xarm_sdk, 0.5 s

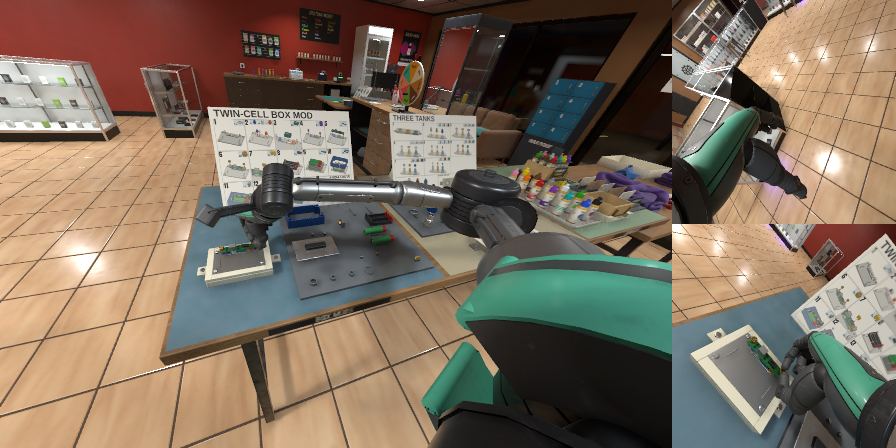R 535 -194 37, 5 -2 -100, 100 -2 5, 0, tips 16 36 106, 19 55 108, 7 44 72, -10 41 65, -21 41 59. L 477 359 298, 0 0 -100, -85 -53 0, 96, tips 15 12 123, 21 -106 124, 4 -106 125, -13 -107 122, -28 -104 102. Base. Head -40 30. Camera 131 -59 398, 58 -56 -59, -64 -76 9
right.set_servo_cartesian([535.3, -194.1, 37.5, 177.3, 1.0, 88.6])
right.set_gripper_position(0)
right.move_thumb(15.9, 36.0, 106.4)
right.move_index(19.1, 55.5, 108.4)
right.move_middle(6.7, 44.2, 72.3)
right.move_ring(-9.6, 41.2, 65.0)
right.move_little(-21.5, 40.6, 58.5)
left.set_servo_cartesian([477.0, 359.4, 297.6, -179.9, -0.1, -58.0])
left.set_gripper_position(850)
left.move_thumb(15.1, 12.0, 123.1)
left.move_index(21.1, -105.7, 124.2)
left.move_middle(4.0, -106.2, 125.3)
left.move_ring(-12.5, -106.9, 121.5)
left.move_little(-28.1, -104.4, 102.2)
base.move(0.0, 0.0, 0.0)
head.move(-40.3, 29.9)

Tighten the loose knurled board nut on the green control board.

right.set_servo_cartesian([535.1, -193.7, 36.5, 177.3, 1.0, 88.8])
right.set_gripper_position(35)
right.move_thumb(16.9, 33.1, 105.4)
right.move_index(19.6, 60.5, 108.0)
right.move_middle(6.6, 44.2, 72.4)
right.move_ring(-9.6, 41.2, 64.2)
right.move_little(-21.4, 40.6, 58.6)
